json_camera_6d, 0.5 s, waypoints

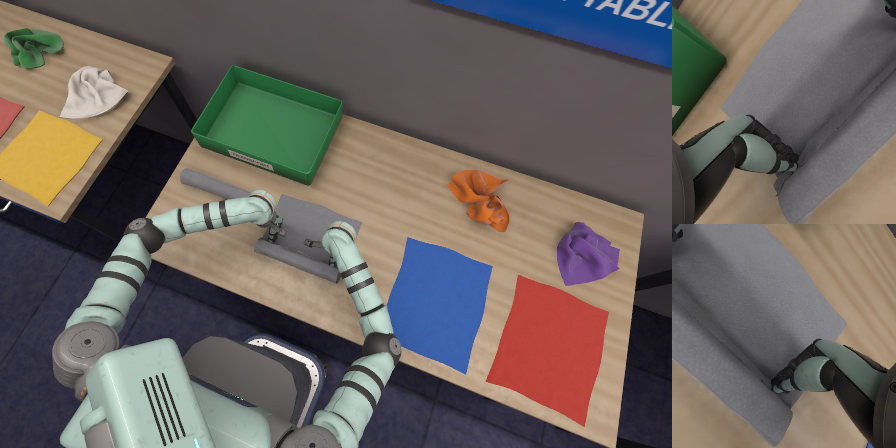R -12 120 1132, -22 78 59, 32 -51 80, 0, tips 11 36 105, 16 41 105, 3 42 106. L -198 47 1158, -22 77 59, -32 52 -79, 0, tips 11 -33 106, 19 -40 105, 4 -42 106. Base. Camera 1122, 0 -34 -94
{"right": {"position": [-0.012, 0.120, 1.132], "rotation": [-0.922, -0.365, 0.131, 0.317, -0.513, 0.797], "gripper": 0.000, "thumb": [0.011, 0.036, 0.105], "index": [0.016, 0.041, 0.105], "middle": [0.003, 0.042, 0.106]}, "left": {"position": [-0.198, 0.047, 1.158], "rotation": [0.921, 0.367, -0.134, -0.321, 0.516, -0.794], "gripper": 0.000, "thumb": [0.011, -0.033, 0.106], "index": [0.019, -0.040, 0.105], "middle": [0.004, -0.042, 0.106]}, "base": [0.000, 0.000, 0.000]}

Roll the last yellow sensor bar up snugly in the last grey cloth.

{"right": {"position": [-0.010, 0.118, 1.130], "rotation": [-0.924, -0.357, 0.135, 0.317, -0.521, 0.793], "gripper": 0.000, "thumb": [0.013, 0.034, 0.104], "index": [0.017, 0.047, 0.106], "middle": [0.003, 0.048, 0.105]}, "left": {"position": [-0.198, 0.047, 1.158], "rotation": [0.924, 0.361, -0.130, -0.315, 0.521, -0.793], "gripper": 0.000, "thumb": [0.013, -0.033, 0.104], "index": [0.018, -0.046, 0.106], "middle": [0.003, -0.048, 0.105]}, "base": [0.000, -0.001, 0.000]}
